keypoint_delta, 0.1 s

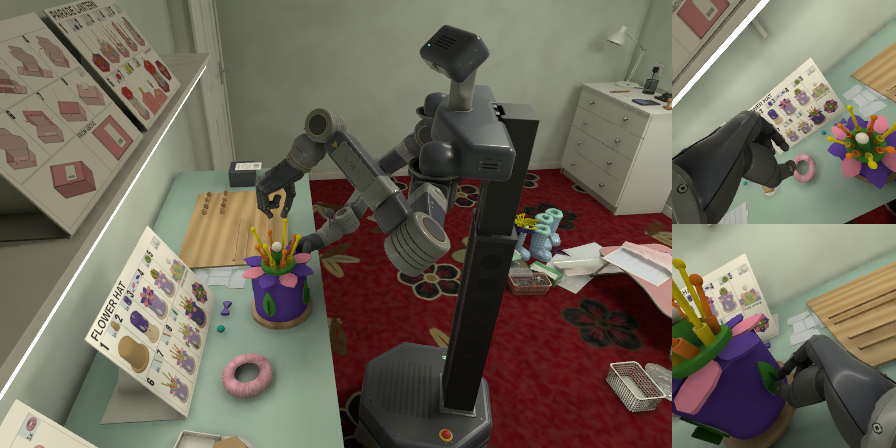R -135 834 1086, -29 50 -82, -94 0 34, 0, tips 15 37 124, 17 54 125, 6 44 70, -10 41 63, -21 40 57. L -135 511 873, 0 100 0, 100 0 6, 6, tips 15 -31 124, 16 -62 125, 6 -43 74, -10 -40 66, -21 -39 59. Base. Camera 1730, 0 53 85, 100 0 0

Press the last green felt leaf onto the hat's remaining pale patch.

R500500499500500499500500499t500498500i500501500m500500500r500500500l500500500 L500500500505500500496500499t500499500i500499500m500500500r500500500l500500500 B500500500
